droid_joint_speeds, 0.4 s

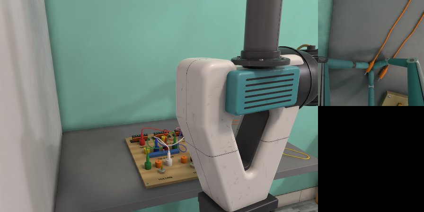R joints 87 35 -104 40 101 -75 -155, 716 -476 -22, -1 0 -100, -94 35 1, 11, tips 0 -13 166, 9 6 166, -9 6 166. Torso joints 333. Base. Camera -316 320 516, 86 -40 -31, -43 -90 -1

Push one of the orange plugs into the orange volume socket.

[0.00, 0.01, 0.00, 0.01, 0.00, 0.00, 0.01, 1.00, 0.000, 0.021, -0.013, -0.024, -0.012, -0.016, 0.023, -0.013, -0.015, 0.000, 0.000, 0.000, 0.000]
